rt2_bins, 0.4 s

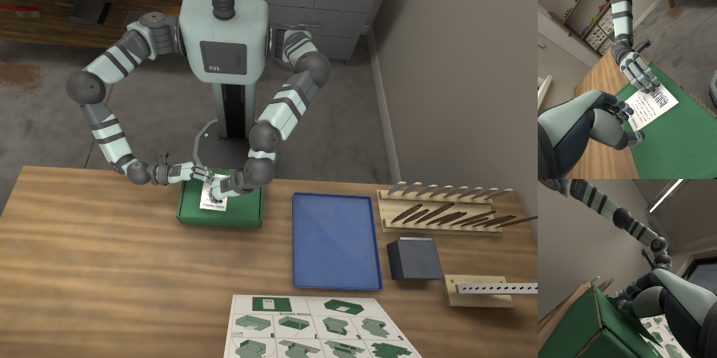R 505 -22 923, 1 83 -56, 2 56 83, 0, tips 12 35 104, 17 44 105, 3 43 106, -11 43 101. L 573 40 964, -9 8 -99, -12 99 10, 30, tips 12 -18 104, 18 -61 105, 3 -61 105, -10 -61 102. Base. Camera 852 107 1687, -41 6 -91, -1 100 7

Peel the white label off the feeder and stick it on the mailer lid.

0 128 128 128 128 128 129 255 128 128 128 128 128 128 128 128 128 128 128 128 130 112 100 130 131 119 158 128 128 128 128 128 128 128 128 128 128 128 128 128 128 128
